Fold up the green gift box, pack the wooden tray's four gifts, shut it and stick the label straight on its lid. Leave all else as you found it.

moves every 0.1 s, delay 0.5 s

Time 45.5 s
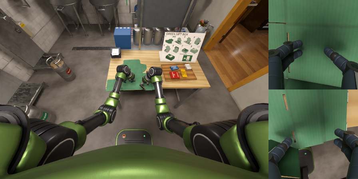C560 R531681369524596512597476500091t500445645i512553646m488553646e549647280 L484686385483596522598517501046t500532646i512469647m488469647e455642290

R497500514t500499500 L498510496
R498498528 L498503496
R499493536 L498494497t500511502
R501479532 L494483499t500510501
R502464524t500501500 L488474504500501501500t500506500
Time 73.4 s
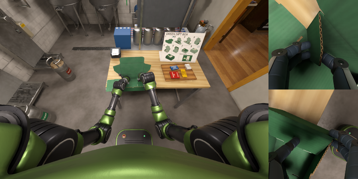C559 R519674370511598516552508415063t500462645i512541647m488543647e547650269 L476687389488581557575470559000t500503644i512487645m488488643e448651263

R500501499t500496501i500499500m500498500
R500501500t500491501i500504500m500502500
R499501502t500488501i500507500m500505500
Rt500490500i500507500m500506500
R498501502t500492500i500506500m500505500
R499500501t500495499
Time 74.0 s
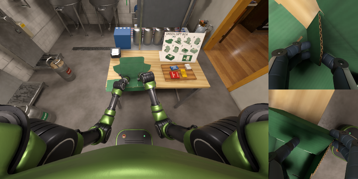C559 R519674370511598515552507415065t500461645i512542647m488544647e547650270 L476687389488581557575470559000t500503644i512487645m488488643e447651263

Ri500501499
hold
Rt500505500i500497500m500497500
Rt500509500i500494500m500494500
Rt500509501i500494501m500493500
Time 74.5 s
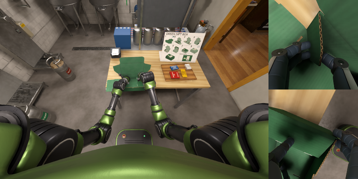C560 R519674371511598515551507415086t500448646i512550647m488551647e547650270 L476687388488581557575470559000t500503644i512487645m488488643e448651263

R502501498498498499500t500513500i500490500m500489500
R506503494497494496500t500520499i500484500m500483500
R509506493496489493500t500522497i500482499m500481499
R510509496496482490500t500522496i500481497m500479497
R507511503499475488500t500524493i500478495m500476495
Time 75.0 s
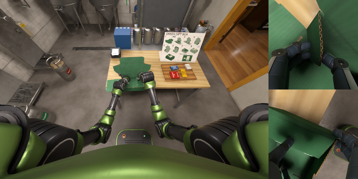C560 R519674371511598515552508415080t500452645i512548646m488550647e547650270 L476687388488581557575470559000t500503644i512487645m488488643e448651263

R501513512502469486500t500521494i500480496m500478496
R495513520506465486500t500517495i500481496m500480496
R490514527510463489500t500512497i500482496m500481497
R489515532512463492500m500482497
R489515535513463496500t500504499 Lt500481488i500513494m500513495
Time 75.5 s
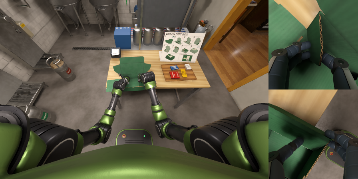C559 R521675369517598514563500423041t500473643i512530645m488532646e547650270 L476687389488581557575470559000t500503644i512487645m488488643e448651263

R490516535512465498500t500502500
R492518533510467500500m500479496
R494521529507471502500i500474494
R495523524504475503500
R496525518501481504500
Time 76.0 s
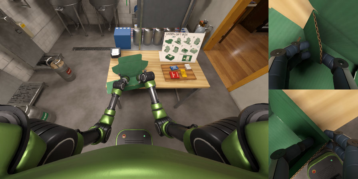C559 R521678380523590536593491465021t500493638i512531646m488530645e547649274 L474686390486580558575471559000t500503644i512483645m488488644e448651265

R497527513 L510509499
R497525511
R496521509499496505500
R496519507
R497518506
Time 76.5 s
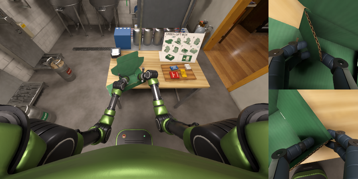C559 R521678390511586550599489497022t500493638i512534647m488531644e548648279 L473686390485580558575471560002t500503644i512479646m488487644e448652265

R497516505
R497514505499497504500
R498514504
R498514504m500483498
R498514504
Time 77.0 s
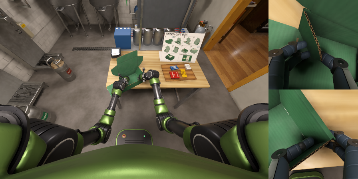C559 R522682392507586551600490502020t500493638i512532647m488528643e549647281 L474686390485580557575471560003t500503644i512479645m488487644e448652265

hold
R497514504
hold
hold
Ri500482495
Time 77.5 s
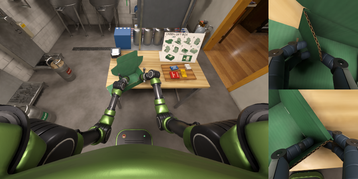C559 R523682392506586551600491503017t500492639i512528646m488525642e550647281 L474686389485581557575471560003t500503644i512479645m488487644e448652264

hold
hold
hold
hold
hold
hold
